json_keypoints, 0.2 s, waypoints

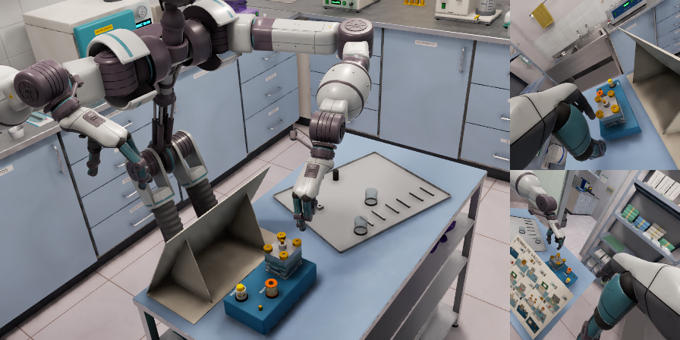R 447 -499 465, 0 1 -100, 94 35 0, 119, tips 21 -14 152, 30 130 154, 6 130 155. L 664 -98 190, 0 -2 -100, -31 95 -1, 32, tips 21 -22 153, 22 -94 154, 9 -54 93. Base. Camera 1390 -997 1075, -60 60 -53, 74 67 -8
{"right": {"points": [447.8, -500.0, 584.9, 382.1, -523.1, 465.0, 512.4, -474.5, 464.8], "thumb": [21.3, -13.6, 151.9], "index": [29.9, 129.6, 153.6], "middle": [5.8, 130.3, 154.5]}, "left": {"points": [664.8, -96.0, 310.2, 656.2, -73.1, 189.9, 672.4, -122.7, 190.6], "thumb": [21.2, -21.7, 153.0], "index": [21.6, -94.1, 154.5], "middle": [8.7, -54.3, 92.7]}, "base": [0.0, 0.0, 0.000]}

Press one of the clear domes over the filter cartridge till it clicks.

{"right": {"points": [447.9, -499.9, 584.7, 382.1, -523.2, 464.9, 512.3, -474.6, 464.5], "thumb": [21.2, -13.5, 151.9], "index": [30.0, 129.5, 153.6], "middle": [5.7, 130.2, 154.5]}, "left": {"points": [671.7, -46.9, 290.2, 659.9, -24.2, 170.1, 681.2, -72.1, 170.4], "thumb": [20.9, -21.8, 153.1], "index": [21.6, -94.1, 154.4], "middle": [8.7, -54.8, 92.6]}, "base": [0.0, 0.1, 0.000]}
